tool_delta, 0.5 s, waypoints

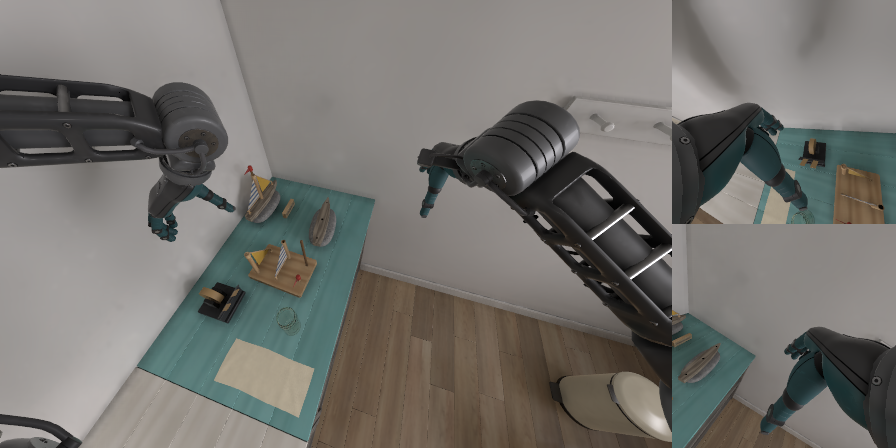R 184 325 335, -8 99 12, 22 -10 97, 96, tips 15 -12 123, 21 106 124, 4 106 125, -13 107 122. L -275 356 285, 7 99 15, 94 -11 31, 96, tips 15 12 123, 21 -106 124, 4 -106 125, -13 -107 122. Base. Camera 855, 0 80 60, 100 0 0

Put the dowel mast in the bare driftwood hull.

R500501499 L500501500 B641510435
